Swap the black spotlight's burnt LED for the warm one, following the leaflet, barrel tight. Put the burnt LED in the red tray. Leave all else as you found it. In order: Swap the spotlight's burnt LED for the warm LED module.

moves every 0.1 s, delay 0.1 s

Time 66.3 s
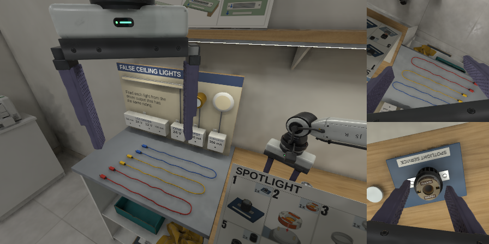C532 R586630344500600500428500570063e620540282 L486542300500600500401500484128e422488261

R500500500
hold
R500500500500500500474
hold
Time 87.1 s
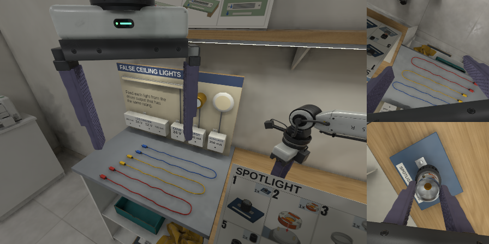C532 R586624344500600500585500552043e621537281 L486542300500600500401500484128e422488261

hold
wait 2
R501502500500500500522
hold
hold
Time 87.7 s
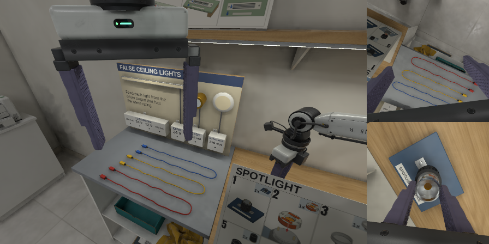C532 R586626344500600500585500552043e621537281 L486542300500600500401500484128e423488262

hold
R500500501
hold
hold
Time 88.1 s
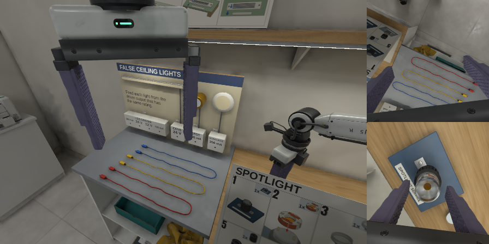C532 R586626344500600500585500552065e620537281 L485542300500600500401500484128e422488261

hold
R505488498
R513478495
R530483489
R544497485
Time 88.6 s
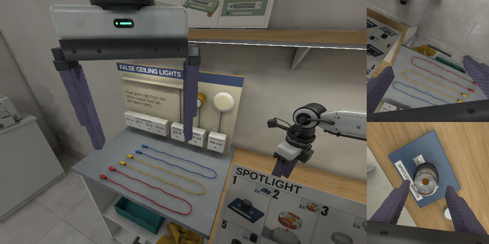C532 R589621343500600501585500552065e623536278 L486542300500600500401500484128e423488261

R547514484e516506476
R542527485
R535537488
R531542489
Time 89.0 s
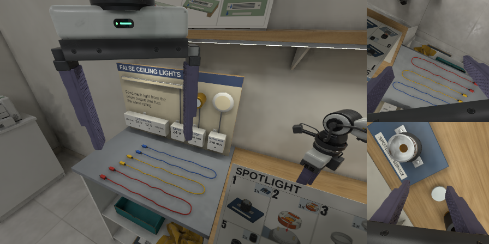C532 R607626337500600500585500552065e630539268 L486542300500600500401500484128e422488261

R526539491
R519530493
R510516497
R503505499
